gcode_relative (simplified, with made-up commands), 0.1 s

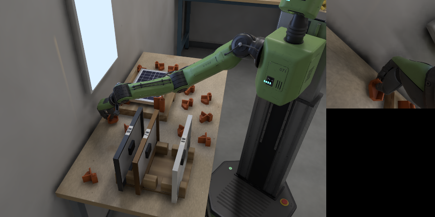R 499 -599 42, -24 -12 -96, 44 -90 0, 2, tips 15 36 124, 23 53 125, 6 53 125, -10 40 63. Base. Camera 1093 316 972, -56 -53 -64, -68 73 0

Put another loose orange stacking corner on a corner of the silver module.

G91 G1 X3.8 Y11.7 Z15.5 A-0.1 B0.2 C1.5 S0.0
M100 (thumb) -0.4 -3.3 1.2
M100 (index) 0.4 1.3 0.4
M100 (middle) -0.2 1.5 0.3
